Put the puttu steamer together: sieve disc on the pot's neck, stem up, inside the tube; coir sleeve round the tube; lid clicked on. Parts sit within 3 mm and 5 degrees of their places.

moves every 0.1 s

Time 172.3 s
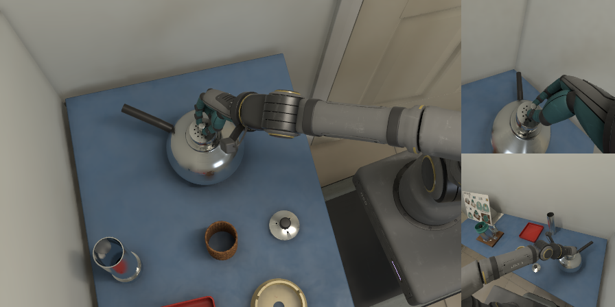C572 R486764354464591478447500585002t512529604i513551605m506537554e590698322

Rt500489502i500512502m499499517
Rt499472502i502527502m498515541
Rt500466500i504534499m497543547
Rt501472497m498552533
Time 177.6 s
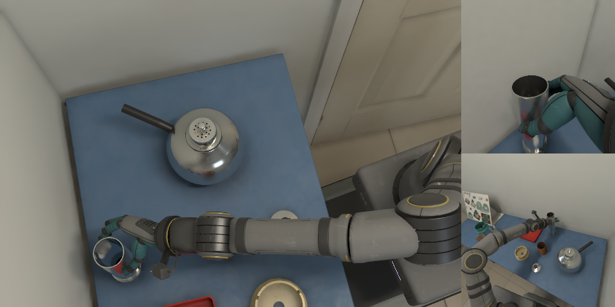C572 R448769297445570455436500577049t513506604i518568605m504568606e567715297

Rt501511500i500497500m500500499
Rt501516499i500494500m500499500
Ri500493500m500497500
Ri500491499m500495499
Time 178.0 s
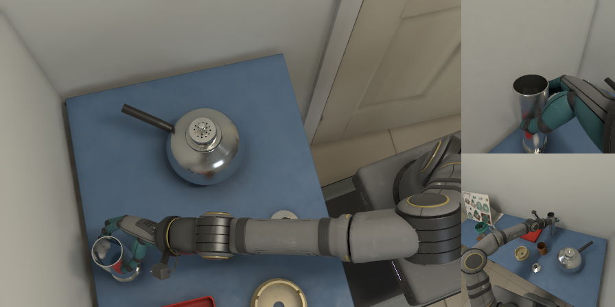C572 R448768297446570455436500577046t513510605i518569606m504569605e567715297

Rm500494499
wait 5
R500500501
hold
hold
R501489502500501500500
R502478503500502500500
R505462509500504501500
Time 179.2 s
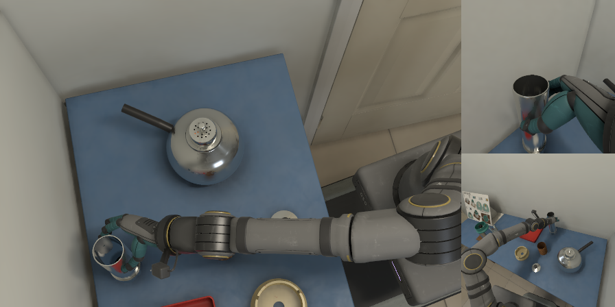C572 R448766297445571455437500577046t512510605i518568605m504568605e568715297

R511451516500505501500
R517445525500507500500
R523443533500508500500
R527446540500509500500m500498500
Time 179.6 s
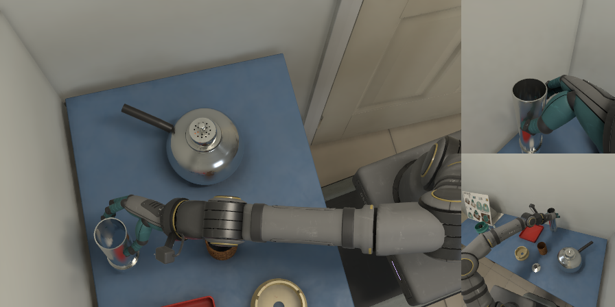C572 R453751303442570459442500581045t512510605i518568605m504567605e575711298

R529449545500509500500
R531453548500510500500
R532455549500509500500
R533457550500510500500
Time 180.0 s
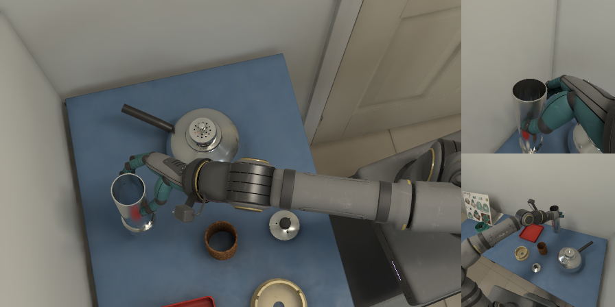C572 R462735317438570465450500587045t512510605i518569605m503567605e584705303

R533458550500510500500
R531460548500509500500
R527463543500507500500
R521470535500505500500
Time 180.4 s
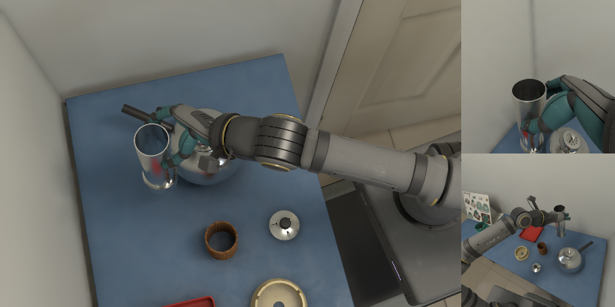C572 R472722332435570471459500591045t512510605i518569605m503567605e591702306

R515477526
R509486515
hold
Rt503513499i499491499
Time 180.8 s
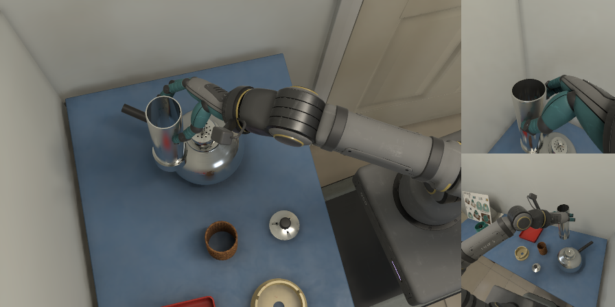C572 R476717339434570472461500592045t512510605i518569605m503567605e593701308

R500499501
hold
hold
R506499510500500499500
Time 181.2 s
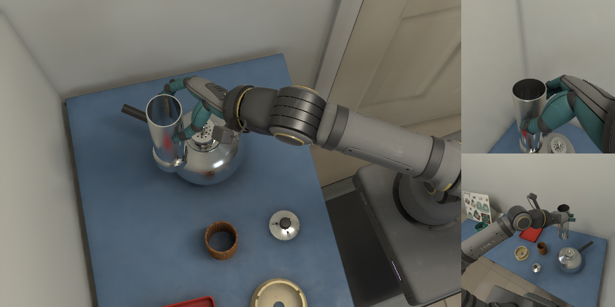C572 R476717339434570472461500592045t513510605i517569605m503567605e593701308

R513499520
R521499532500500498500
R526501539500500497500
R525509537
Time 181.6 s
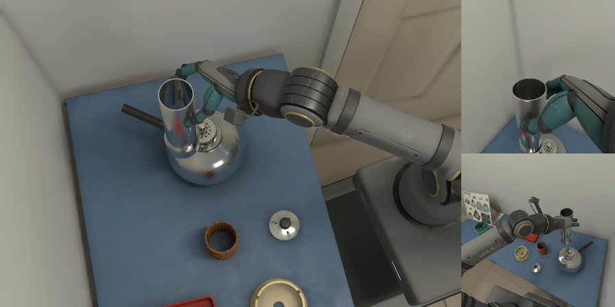C572 R481717347435571472461500592045t513510605i517569605m503567605e596701310

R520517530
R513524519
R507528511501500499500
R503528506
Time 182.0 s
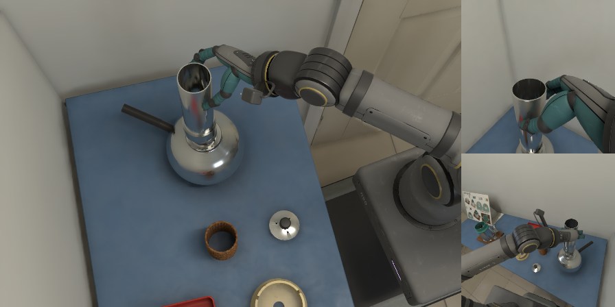C572 R487723354436572472461501592045t513510605i517569605m503567605e599701310

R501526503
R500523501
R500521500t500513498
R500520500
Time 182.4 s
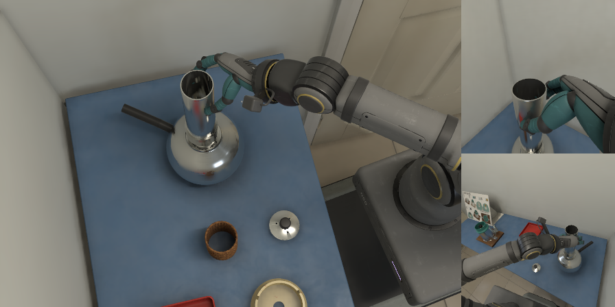C572 R487731355437572473461500592045t513510605i517569605m503567605e599701310

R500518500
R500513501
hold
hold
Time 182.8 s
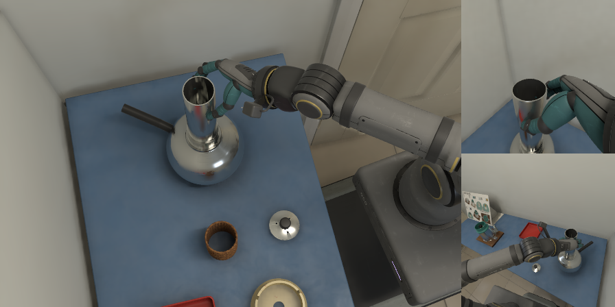C572 R487736355437573473461500592045t512510604i517569605m503567605e599701310

R499500500
hold
R499500500
Rt502509499i500493499m500498500
Rt501503500i500498500m500499500
Rt500499500i500501500m500501500
Rt500499500i500501500m500502500
Rt500498500i500502500m500502500
Rt500498500i500502500m500503500
Rt500494500i500506500m500506500
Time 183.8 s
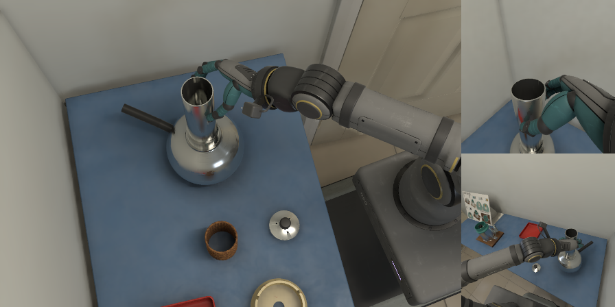C572 R487736355437572473461500592051t512507604i518572605m503570605e599701310

Rm500506500
Ri500503500
Rt501499500
R501500501500501500500t501498500i500502500m500503500
R512499505500503500500t501493500i500507500m500507500
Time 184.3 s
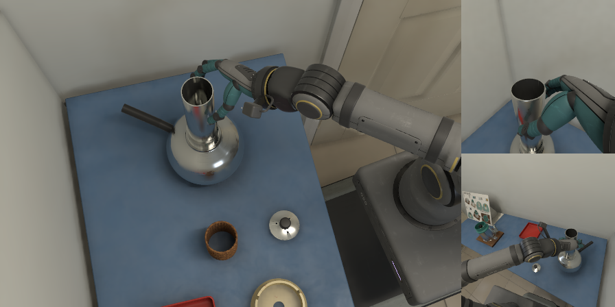C572 R487736355437572473461500592061t513503604i518576605m503576605e599701310

R525498509500505500500t500493500
R539503507500508499500i500504500
R546510499500511499500
R536522480500515497500
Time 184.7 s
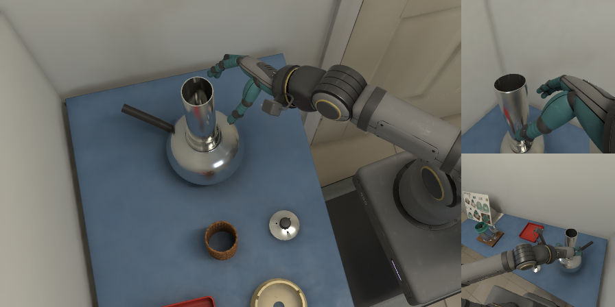C572 R497736357435573478468500595074t513496604i518583605m503582605e605704302

R520533461500517495500
R503542448500518493500
R494547443501517492500
R489548442501516492500e487546457
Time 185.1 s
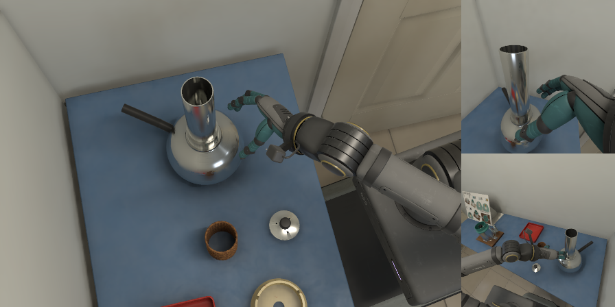C572 R501747343436576490485501599074t512496604i518582605m503582605e606718284

R488548441501515493500
R490547439500515493500
R494547439500516494500
R501547439500514499500
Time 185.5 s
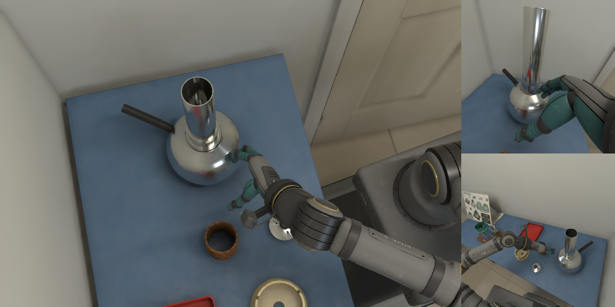C572 R498762324440580501502501600074t512496604i518582605m503582605e602733274

R508545442501512506500
R513536451501508510500
R516526464501506510500
R512516479500504507500
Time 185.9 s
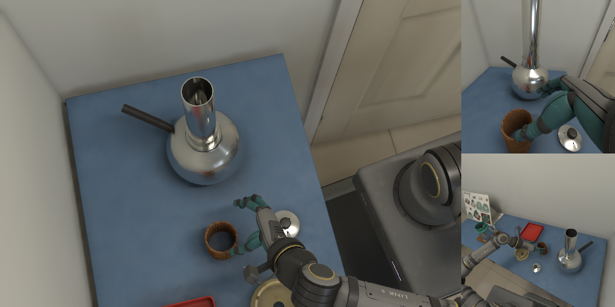C572 R501774308435575509514500599074t512496604i518582605m503582605e608748269

hold
R502503497
hold
hold
hold
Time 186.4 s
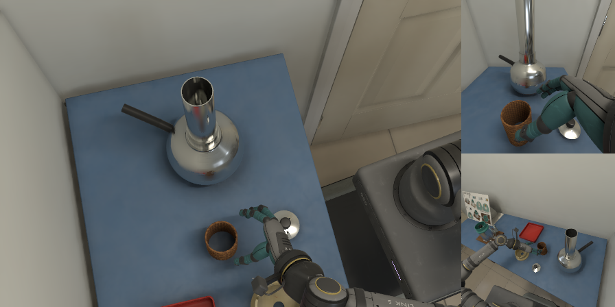C572 R503776306433573510516500599074t512496604i518582605m503582605e610751269

R491511502500499500500
R483522503t500502500i500498500m500499500
R477530504t500505501
R478532504t500502500
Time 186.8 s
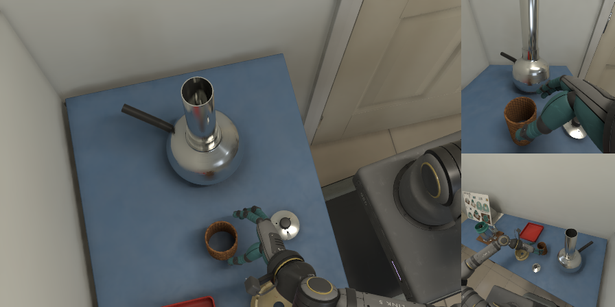C572 R499781306433573510515500599071t513497605i518581605m503582605e607752268

R482529503t500503500i500498500m500499500
R487525503t500499500i500500499
R492517502t500499500i500501500
Ri500501500
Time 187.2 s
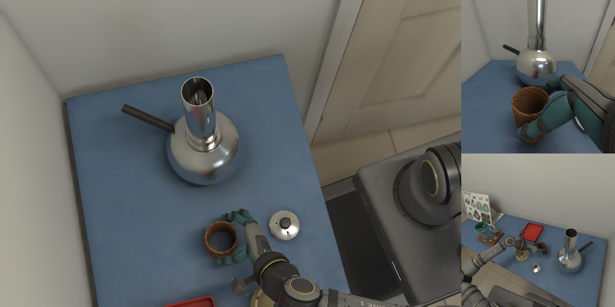C572 R495789307433573510515500599069t513498605i518580605m503581605e602755267

R498504501
Rt500501500i500496500m500497500
Rt500504500i500495500m500495500
Ri500495500m500495500
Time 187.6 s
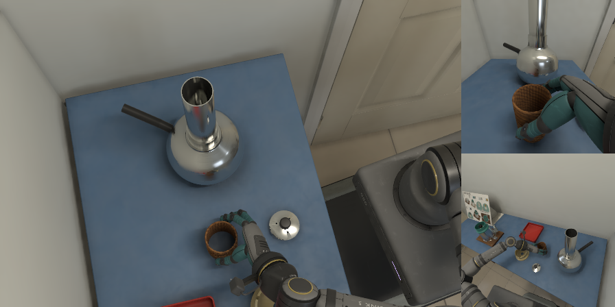C572 R494790307433573510515500599066t513499605i518578605m503578605e602755267

Ri500495500m500495500
Rt500503500i500495500m500495500
Rt500503500i500495500m500495500
Ri500495500m500495500
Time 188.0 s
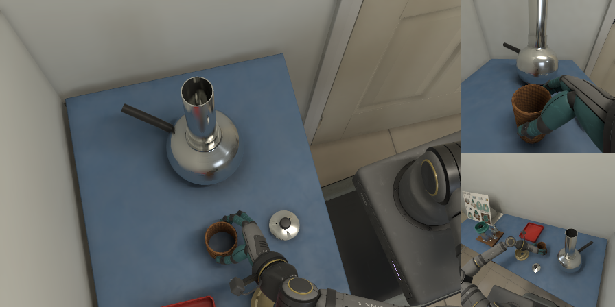C572 R494790307433573510515500599057t513503605i518573605m503573605e602755267

Rt500498500i500501500m500498500
Rt500503500i500498500
Rt500509500i500496500
Rt501513500i500492500m500498500
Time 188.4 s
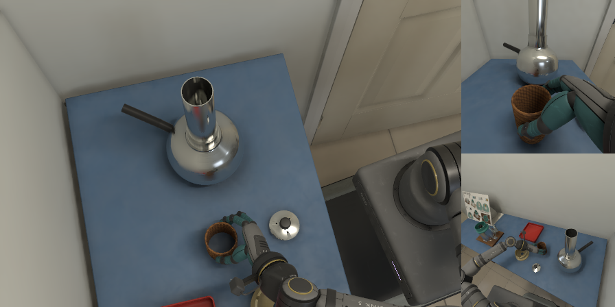C572 R494790307433573510515500599056t513503605i518571605m503572605e602755267

Rt501511500i500493500
Rt501511500i500492500m500495499
hold
Ri500492499
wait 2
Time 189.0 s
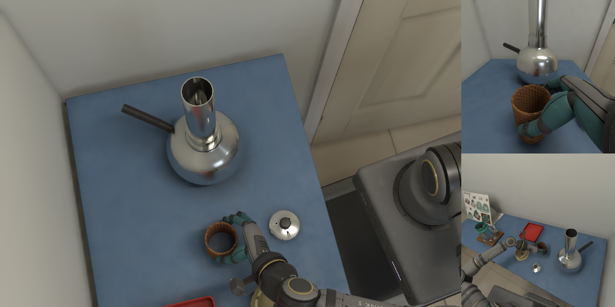C572 R494790307433573510515500599054t513504605i518571605m503571605e602755267

R499487501500499500500
R500472502
R501453505500498500500
R503440510
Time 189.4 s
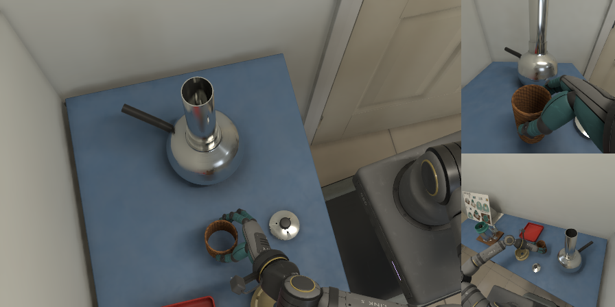C572 R494784307433573509514500599054t513504605i518571605m503571605e602752267

R505432516500498500500
R507429521501498500500
R508430527501498500500
R510431531501498500500
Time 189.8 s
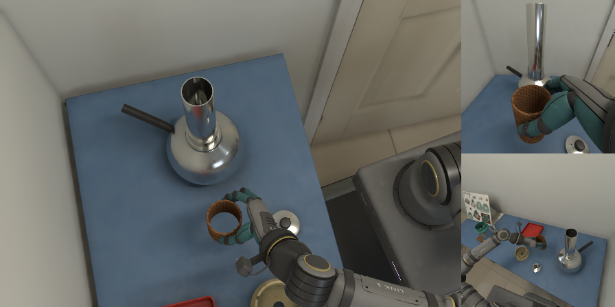C572 R496762312433573508511500599054t513504605i518571605m503571605e603742270

R511433535500498500500
R512435538500497500500
R512436540
R512436540500497501500
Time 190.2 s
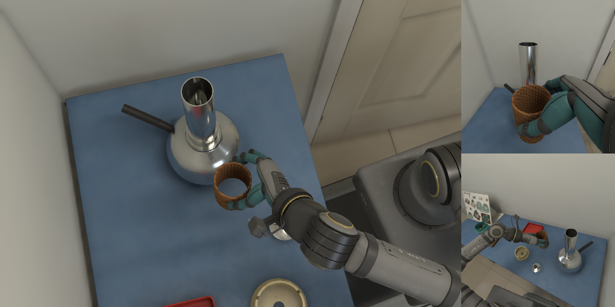C572 R500741323433574505508500600054t513504605i518571605m503571605e604732274

R510436540
R509436541501498501500
R505436541501498500500
R501436541501498500500
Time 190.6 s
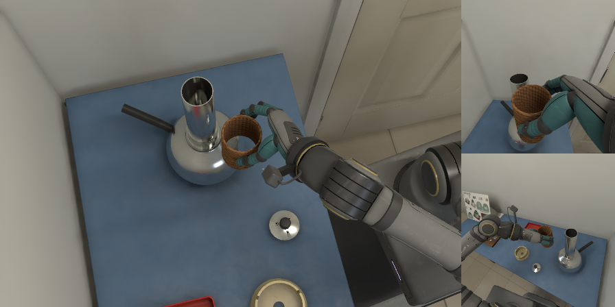C572 R503721335432573504505500600054t513504605i518571605m503571605e602722281

R494439542500498500500
R488445544500498500500
R483461540500498501500
R482477534
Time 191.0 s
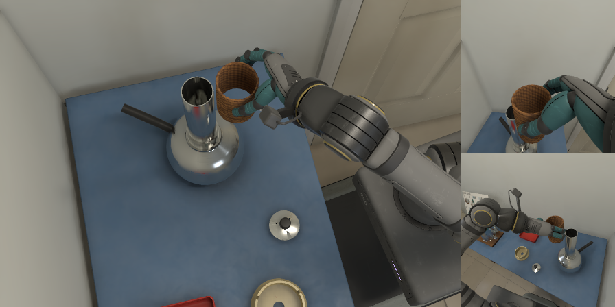C572 R501704348432574502503500600054t513504605i518571605m503571605e594711291

R486490522
R491496512
hold
hold
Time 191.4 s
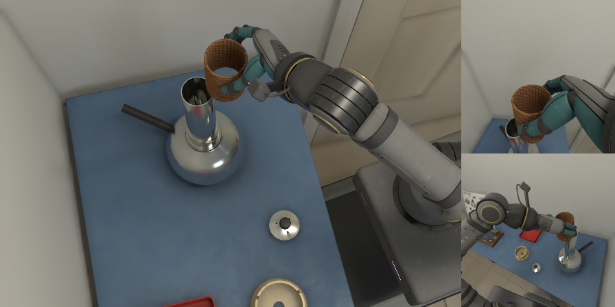C572 R497701354432573502503500600054t513504605i518571605m503571605e591709295

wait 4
R499500500
hold
hold
R487503501500499499500
R475506502499499498500
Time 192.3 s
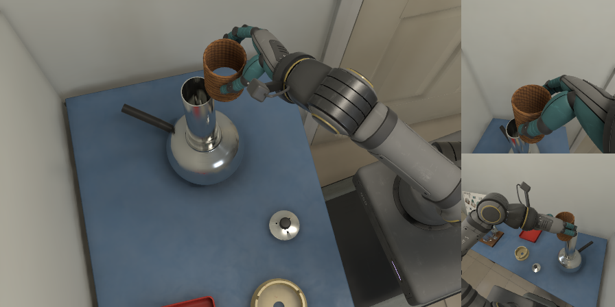C572 R497701354432573502502500600054t513504605i518571605m503571605e590708295

R469510503
R470512503499500498500
R478514502
R485515501
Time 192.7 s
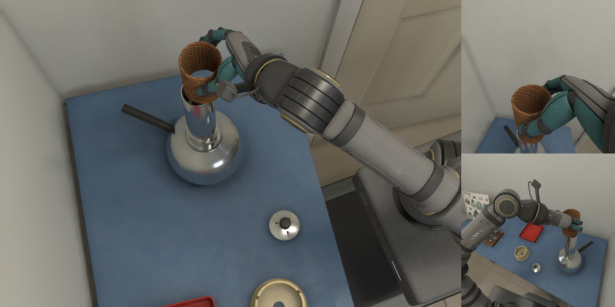C572 R488705354433575501502501600054t513504605i518571605m503571605e584708298

R492516501
R496516501
R498518500
R499521500
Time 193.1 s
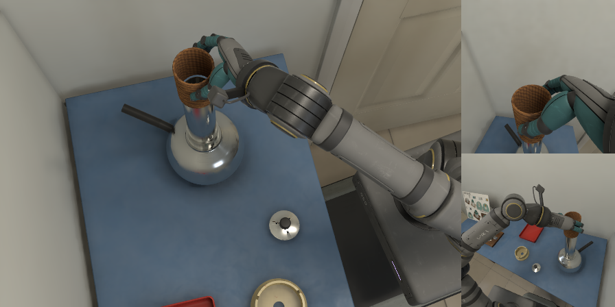C572 R486710354433575501502501600054t513504605i518571605m503571605e583708297

R499531500
R500541500
R500554500
R500563501e508509486
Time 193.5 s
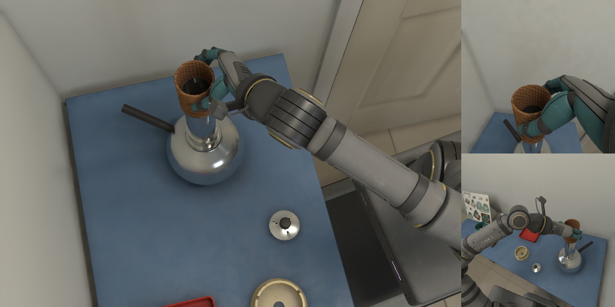C572 R486722354433574501502501600054t513504605i518571605m503571605e585711293

R500568501
R500569501
R501560501
R501550500
